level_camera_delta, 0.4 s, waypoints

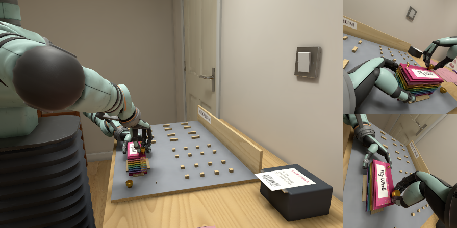R -107 297 685, -1 100 -1, 58 1 81, 13, tips 11 25 104, 20 49 106, 6 51 105. L -143 347 780, 17 34 -92, -98 -1 -18, 72, tips 13 3 104, 18 -82 105, 3 -81 105. Base. Camera 392, -1 27 96, 100 4 0

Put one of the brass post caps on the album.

R501500501501592499488t507518494i498488495m500494498 L500500500500500500499i500500500m500499500 B500500500
